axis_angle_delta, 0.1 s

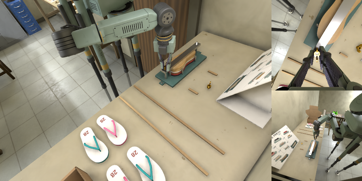R 516 -4 104, 1 0 -100, 87 49 0, 15. Base. Camera 917 -437 632, -57 33 -76, 66 74 -17

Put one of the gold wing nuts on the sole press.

position: 0.0 0.1 -0.2; rotation: 0.02 0.00 -1.00 28.5; gripper: 0.9
base: 0.0 0.0 0.0
